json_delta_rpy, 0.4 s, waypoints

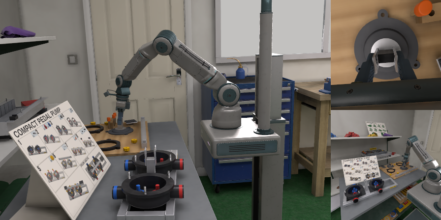R 599 -207 930, 16 -1 -99, -6 -100 0, 36. Base. Camera 434 1627 1399, -5 -97 -22, -100 6 -4

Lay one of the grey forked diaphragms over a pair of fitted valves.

{"arm": {"position": {"x": -5.8, "y": 30.8, "z": 43.5}, "rotation": {"roll": 0.0, "pitch": 0.0, "yaw": 3.2}, "grip": 0.00}, "base": {"forward": 0.1, "left": 0.0, "turn_left": 0.0}}
